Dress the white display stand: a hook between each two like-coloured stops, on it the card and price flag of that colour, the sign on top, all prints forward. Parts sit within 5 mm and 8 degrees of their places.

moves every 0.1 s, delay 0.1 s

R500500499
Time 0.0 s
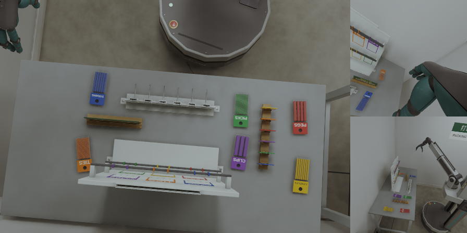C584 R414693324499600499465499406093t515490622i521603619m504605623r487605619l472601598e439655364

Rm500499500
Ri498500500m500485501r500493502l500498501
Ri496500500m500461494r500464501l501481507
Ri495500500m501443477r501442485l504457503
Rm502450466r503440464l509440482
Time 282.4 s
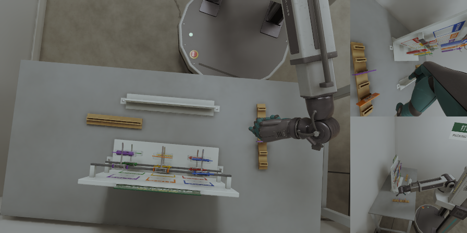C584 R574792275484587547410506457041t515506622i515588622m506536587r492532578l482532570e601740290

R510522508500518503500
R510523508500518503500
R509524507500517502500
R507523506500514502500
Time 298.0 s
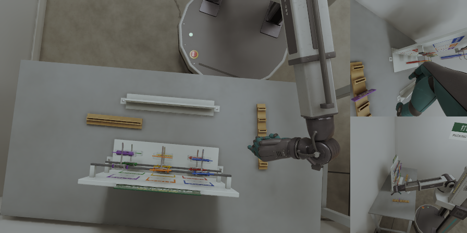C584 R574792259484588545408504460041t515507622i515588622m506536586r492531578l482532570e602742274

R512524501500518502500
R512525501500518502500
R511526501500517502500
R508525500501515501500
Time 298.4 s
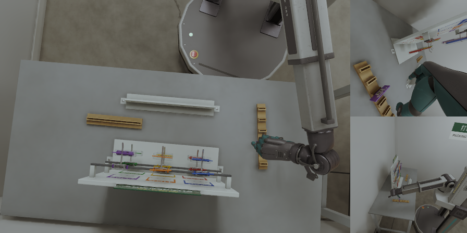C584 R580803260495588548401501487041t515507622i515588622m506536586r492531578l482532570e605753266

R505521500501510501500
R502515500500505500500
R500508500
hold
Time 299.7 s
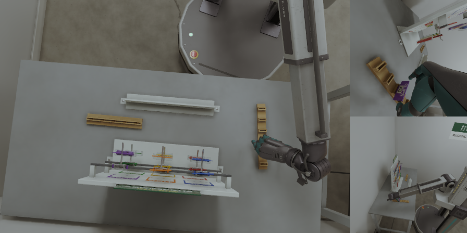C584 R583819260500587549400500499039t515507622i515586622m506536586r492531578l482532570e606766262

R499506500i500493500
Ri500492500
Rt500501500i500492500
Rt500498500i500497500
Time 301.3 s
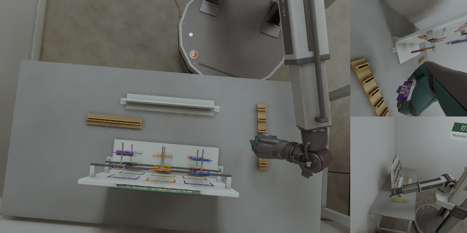C584 R573800262491586550405507471028t516512622i515578623m507532573r492528568l484530559e599748272

R479473504502482497500m500500497r500500497l500501499
R479474504502483497500
R478474503501483496500
R478475503501482496500t499512498m500501499r500501498l501501499
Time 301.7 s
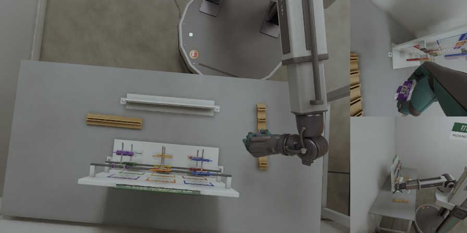C584 R564788263483586548417514446028t516512622i515578623m507532571r492528566l483530557e591736281

R478474504502482496500
R478474504502482496500
R477475504501483496500
R477475504501483496500
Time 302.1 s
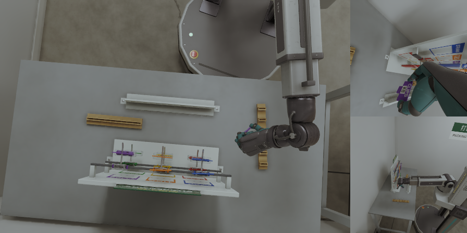C584 R554776265475586545435520426028t515512622i515578623m507532570r492529564l484531556e581725290

R477474504501482497500
R476475504501482497500
R475476504501482497500
R475476504501482497500
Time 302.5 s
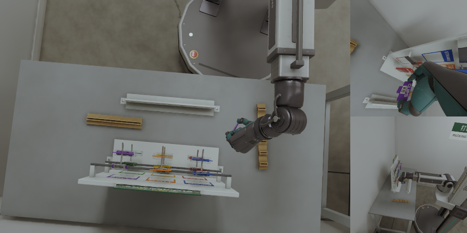C584 R544765267468587538459523412028t515512622i515578623m507532570r493529564l484531556e570715298

R475476504501482497500
R474476504500482497500
R474477504500482497500
R474477504500482498500
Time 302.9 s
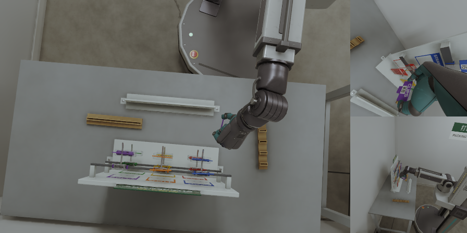C584 R532754269463588529486525404028t515512622i515578623m507532570r493529564l484531556e557705305

R474478503500482498500
R474479502499482498500
R474479501499482498500
R475479500498482499500
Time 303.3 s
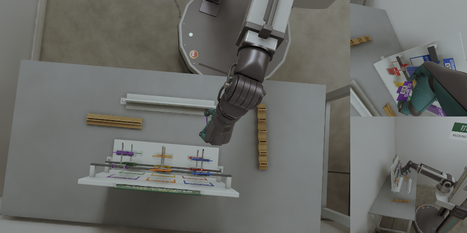C584 R521745269459589517513524404028t515512622i515578623m507532570r493529564l484531556e544697310

R475481498498482499500
R474482497497483499500
R474483496497483499500
R474483495497482500500
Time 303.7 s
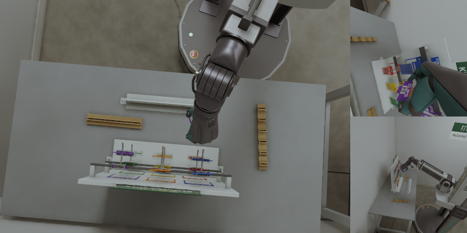C584 R512737268457590503536520409028t515512622i515578623m507532570r493529564l484531556e533692311

R473485493496482500500
R473486492496482499500
R473487491496482499500
R472487490496483499500
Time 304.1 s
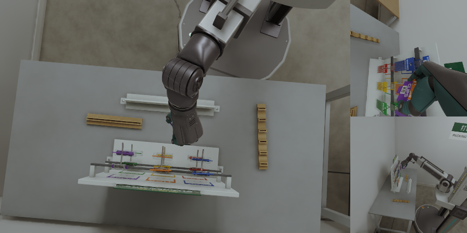C584 R499729264460590484562514423028t515512622i515578623m507532570r493529564l484531556e513686310

R472488489496483499500
R472489487496483499500
R473490487495483498500
R473490487495482498500
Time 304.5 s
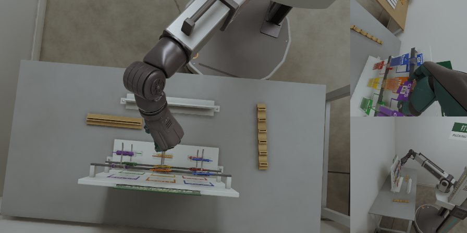C584 R487724259468589469581509442028t515512622i515578623m507532570r493529564l484531556e495683306

R472491486496482499500
R472492485496483499500
R473492485496483498500
R473493484496483498500
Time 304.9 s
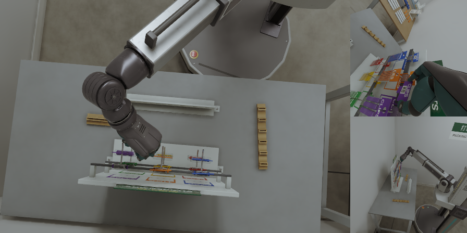C584 R476720252480587456594504465028t515512622i515578623m507532570r493529565l484531556e476680298

R473495484496483499500
R476498484496484499500
R479501484496487498500
R485505487498491499500
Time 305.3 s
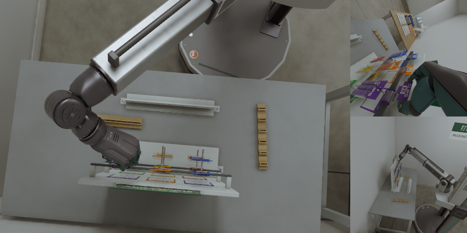C584 R465719245494584447599500488028t515512622i515578623m507532570r493529564l484531556e459681288

R492508491499495499500
R497505495
hold
R500500500500500501500
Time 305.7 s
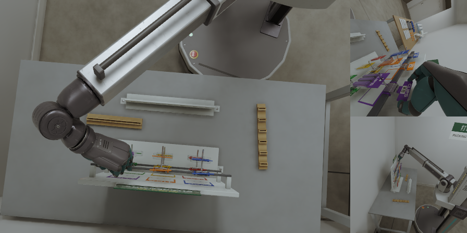C584 R463721243497584446600499493028t515512622i515578623m507532570r493529564l484531556e455683285

hold
hold
R500500500501500500500
R500501502
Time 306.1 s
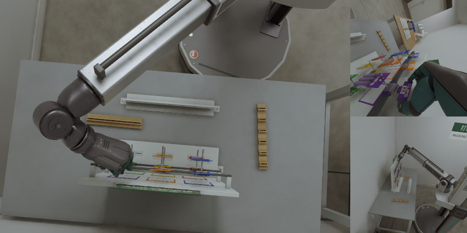C584 R463721243496584446600500493028t515512622i515578623m507532570r493529564l484531556e455682285

R500503501501499500500
R500505500
R500505500
R500504500
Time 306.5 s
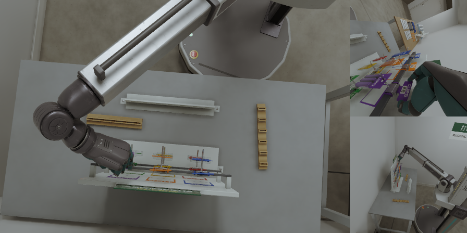C584 R463723243497585447600500494028t515512622i515578623m507532570r493529564l484531556e455684285

hold
R500501499
hold
hold
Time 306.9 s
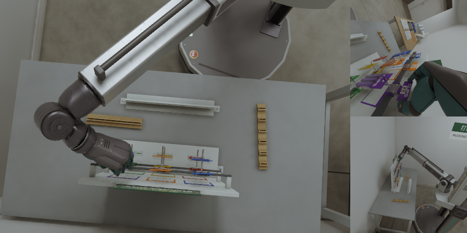C584 R463723243497585447600500494028t515512622i515578623m507532570r493529564l484531556e455684285

R500502500500499501500
R500503501499498501500
R500503500499497500500
R499503500t500509499i501488500r499500499
R500502500500499500500t500503500i500496500r500500499
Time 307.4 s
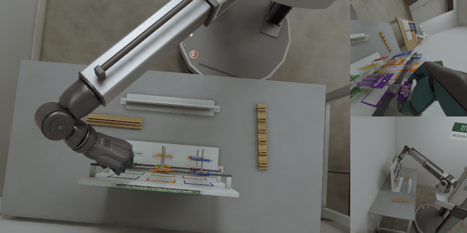C584 R463724243498584446600501497028t515512622i515578623m507532570r493529564l484531556e454686284

R500501500t500499500i501500500r501500500
Ri501500500r501500500
Rt500499500i500501500r499500500
Rr499500500
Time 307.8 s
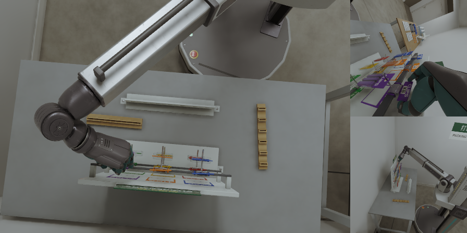C584 R463725244498584446600501498031t514511623i515580623m507532570r493529565l484531556e454686284

Rt500497500i500502500
Rt500494499i500507499m500501505r500500503l500499504
Rt501495499i501508499m500502509r499501507l499500505
Rt501498500m500502509r499501505l499501509
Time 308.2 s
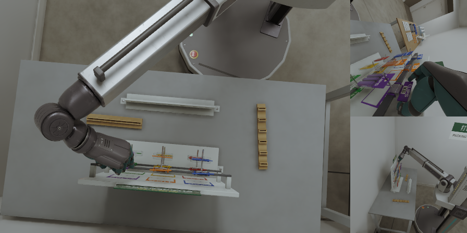C584 R463725244498584446600501498038t514506622i515585623m507533573r492529567l483531558e454686284

Rt500501500m500503508r499500503l499500505
Rt500502500m500502507r500501503l500500506
Rm500501506r500501503l500500505
Rr500501503
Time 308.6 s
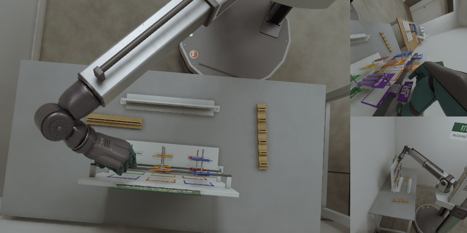C584 R463725244498584446600501498041t515506622i515589622m507536584r492530573l482531566e454686284

Rm500500502r500501503
Rr500501503l500501502
Rl500501502
Rl500501502
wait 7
R500497504
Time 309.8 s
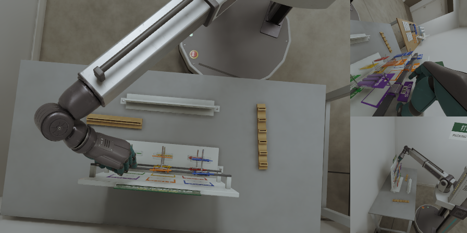C584 R463725244498584446600501498041t515507622i515589622m507536586r492532578l482532570e454686284

R501493510
R501488520
R502485531
R501487540499501501500
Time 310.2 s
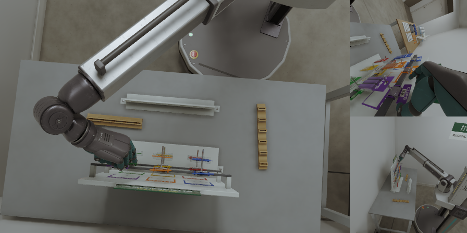C584 R464721250498584446600501498041t515507622i515589622m507536586r492532578l482532570e456682293

R500490546
R500493549499501501500
R500494548499502501500
R501495544499502501500
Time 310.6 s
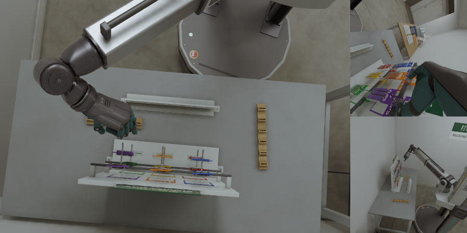C584 R464717271495583444600503495041t515507622i515589622m507536586r492532578l482532570e459679313

R501496538
R501497527500501500500
R501498515
R500499506
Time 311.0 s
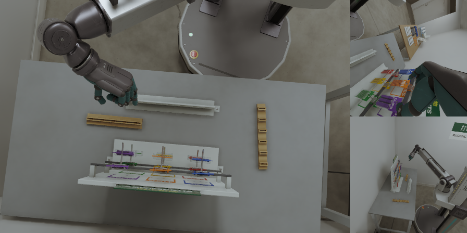C584 R465715286493582443600504493041t515507622i515589622m507536586r492532578l482532570e461678326

hold
hold
hold
hold
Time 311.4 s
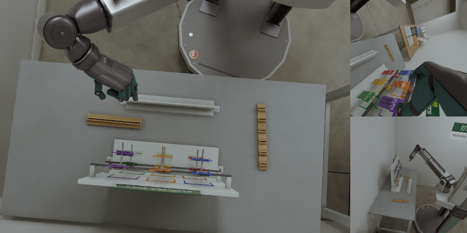C584 R465715287493582443600503493041t515507622i515589622m507536586r492532578l482532570e461678326

hold
hold
hold
hold
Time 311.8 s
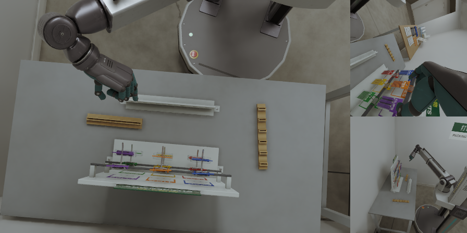C584 R465715287493582443600503493041t515507622i515589622m507536586r492532578l482532570e461678326

hold
hold
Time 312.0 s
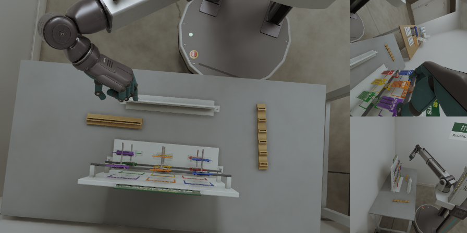C584 R465715287493582443600503493041t515507622i515589622m507536586r492532578l482532570e461678326

hold
hold
hold
hold
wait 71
done
